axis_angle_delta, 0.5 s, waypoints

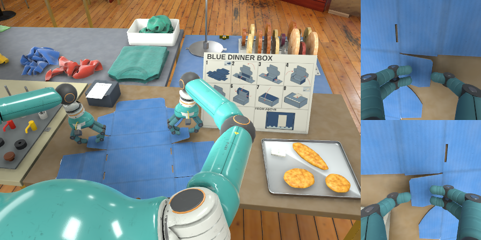R 615 -161 25, -3 13 -99, -19 97 13, 33, tips 0 -26 130, 12 24 131, -12 24 131. L 552 191 26, 3 -13 -99, -18 97 -14, 33, tips 0 26 130, 12 -24 130, -12 -24 130. Base. Camera -206 -256 805, 75 10 -65, 9 -99 -5

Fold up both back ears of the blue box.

right position: -0.3 1.4 2.0; rotation: 0.73 0.11 0.68 0.4; gripper: 1.7; thumb: 0.0 0.7 -0.3; index: 0.0 0.0 0.0; middle: 0.0 0.0 0.0
left position: 0.2 -1.5 2.0; rotation: -0.88 -0.19 -0.44 0.4; gripper: 1.7; thumb: 0.0 -0.7 -0.3; index: 0.0 0.0 0.0; middle: 0.0 0.0 0.0
base: 0.0 0.0 0.0
